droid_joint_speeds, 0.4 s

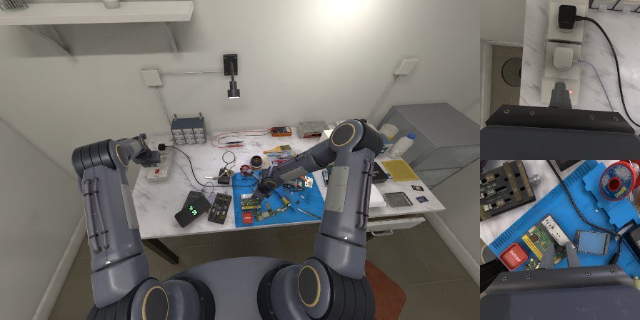R joints 14 59 13 106 -74 16 6, 472 -125 33, 17 24 -96, 83 -56 0, 22. L joints 9 65 -19 56 3 34 -20, 683 374 88, 34 4 -94, 0 -100 -4, 0. Torso joints 567. Base. Head -6 50. Camera 51 -8 827, 64 -7 -77, -10 -99 0

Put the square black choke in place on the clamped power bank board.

[0.00, 0.00, 0.01, 0.00, 0.01, 0.01, -0.01, 0.92, 0.00, 0.00, 0.00, 0.00, 0.00, 0.00, 0.00, 1.00, 0.000, 0.000, 0.000, 0.000, 0.00, 0.00]
